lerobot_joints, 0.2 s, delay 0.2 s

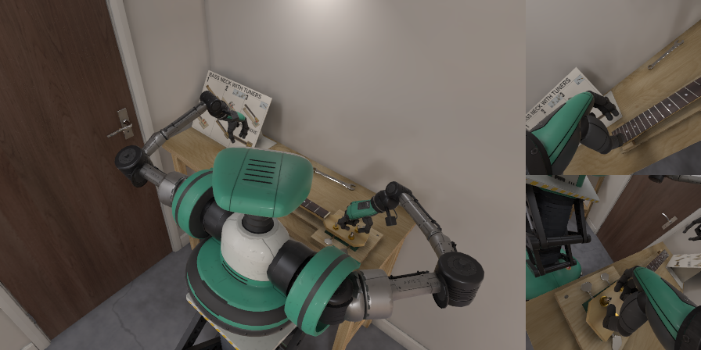R joints 99 45 -98 98 126 -70 -74, 430 -82 940, 1 0 -100, -48 88 -1, 14, tips 17 26 107, 17 68 107, 7 43 74, -10 40 66, -21 39 60. L joints 110 103 -83 114 89 -74 11, 417 463 1081, -1 0 -100, -100 1 1, 33, tips 15 -23 124, 23 -71 125, 6 -71 125, -10 -40 66, -21 -39 60. Torso joints 250. Base. Camera -370 -400 1890, 56 51 -65, 68 -73 0
{"right_j1.pos": 99.4, "right_j2.pos": 45.4, "right_j3.pos": -98.3, "right_j4.pos": 98.4, "right_j5.pos": 126.1, "right_j6.pos": -69.8, "right_j7.pos": -74.4, "right_grip.pos": 15, "right_thumb_x.pos": 16.7, "right_thumb_y.pos": 26.4, "right_thumb_z.pos": 106.8, "right_index_x.pos": 17.1, "right_index_y.pos": 67.9, "right_index_z.pos": 107.5, "right_middle_x.pos": 6.6, "right_middle_y.pos": 43.4, "right_middle_z.pos": 74.3, "right_ring_x.pos": -9.7, "right_ring_y.pos": 39.8, "right_ring_z.pos": 66.5, "right_little_x.pos": -21.2, "right_little_y.pos": 39.2, "right_little_z.pos": 59.8, "left_j1.pos": 110.2, "left_j2.pos": 103.0, "left_j3.pos": -82.8, "left_j4.pos": 113.9, "left_j5.pos": 88.7, "left_j6.pos": -73.9, "left_j7.pos": 11.0, "left_grip.pos": 35, "left_thumb_x.pos": 14.7, "left_thumb_y.pos": -22.6, "left_thumb_z.pos": 124.4, "left_index_x.pos": 23.5, "left_index_y.pos": -71.1, "left_index_z.pos": 125.4, "left_middle_x.pos": 6.0, "left_middle_y.pos": -70.6, "left_middle_z.pos": 125.2, "left_ring_x.pos": -9.6, "left_ring_y.pos": -40.4, "left_ring_z.pos": 66.4, "left_little_x.pos": -21.4, "left_little_y.pos": -39.4, "left_little_z.pos": 59.8, "t1.pos": 249.6, "forward.pos": 0.0, "left.pos": 0.0, "turn_left.pos": 0.0}

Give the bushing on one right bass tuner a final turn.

{"right_j1.pos": 98.4, "right_j2.pos": 50.6, "right_j3.pos": -100.8, "right_j4.pos": 104.9, "right_j5.pos": 119.9, "right_j6.pos": -57.3, "right_j7.pos": -59.4, "right_grip.pos": 15, "right_thumb_x.pos": 16.8, "right_thumb_y.pos": 26.4, "right_thumb_z.pos": 106.8, "right_index_x.pos": 16.6, "right_index_y.pos": 67.9, "right_index_z.pos": 107.4, "right_middle_x.pos": 6.6, "right_middle_y.pos": 44.2, "right_middle_z.pos": 74.5, "right_ring_x.pos": -9.7, "right_ring_y.pos": 39.8, "right_ring_z.pos": 66.5, "right_little_x.pos": -20.6, "right_little_y.pos": 39.2, "right_little_z.pos": 59.4, "left_j1.pos": 112.1, "left_j2.pos": 102.8, "left_j3.pos": -84.2, "left_j4.pos": 113.8, "left_j5.pos": 88.4, "left_j6.pos": -74.5, "left_j7.pos": 11.0, "left_grip.pos": 35, "left_thumb_x.pos": 14.6, "left_thumb_y.pos": -22.4, "left_thumb_z.pos": 124.3, "left_index_x.pos": 23.8, "left_index_y.pos": -71.2, "left_index_z.pos": 124.9, "left_middle_x.pos": 5.9, "left_middle_y.pos": -70.7, "left_middle_z.pos": 125.2, "left_ring_x.pos": -9.6, "left_ring_y.pos": -40.4, "left_ring_z.pos": 66.5, "left_little_x.pos": -21.1, "left_little_y.pos": -39.5, "left_little_z.pos": 59.6, "t1.pos": 248.3, "forward.pos": 0.0, "left.pos": -0.1, "turn_left.pos": 0.0}
